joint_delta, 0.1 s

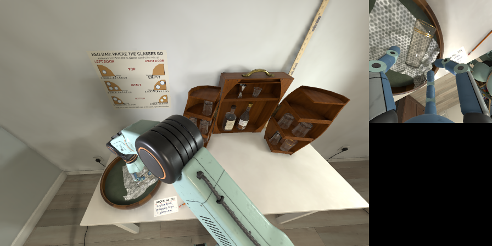R joints -49 47 82 -11 59 -157, 363 399 135, -5 -20 -98, -83 -54 15, 59, tips 0 -74 147, 17 9 147, -16 10 147. Torso joints 306. Base. Head -3 43. Camera 53 205 784, 73 -4 -68, -5 -100 0

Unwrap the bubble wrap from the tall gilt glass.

R509490542509433475500t500499499i500500500m500500500 B500500500
